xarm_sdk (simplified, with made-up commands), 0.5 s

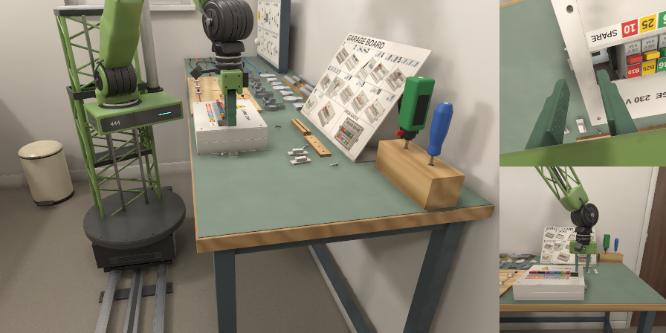R 807 64 83, -1 0 -100, -90 43 1, 36. Base. Camera 1517 -392 377, -72 53 -45, 59 81 0
arm.set_servo_cartesian([807.2, 64.2, 82.7, 179.7, 0.0, -115.6])
arm.set_gripper_position(295)
base.move(0.0, 0.0, 0.0)

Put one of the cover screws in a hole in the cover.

arm.set_servo_cartesian([900.4, 134.8, 77.4, 179.9, -1.8, -115.2])
arm.set_gripper_position(140)
base.move(0.0, -0.1, 0.0)
